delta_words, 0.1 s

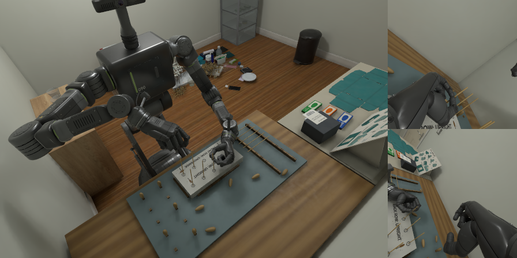R -114 580 464, 24 94 -23, 93 -29 -22, 19, tips 16 23 106, 17 70 107, 6 44 74, -10 40 66, -21 39 59. L -1 755 527, -81 -3 -59, -59 6 81, 0, tips 18 -39 106, 19 -52 108, 7 -44 65, -10 -42 58, -22 -41 52. Base. Camera 878, -7 72 69, 100 10 0

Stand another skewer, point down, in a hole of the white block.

R right 0 open 1t500500500i499500500m500500500r500500500l500500500 L down 2 tipaway 1 tipright 1t500497498i501503498m500500500r500500500l500500500
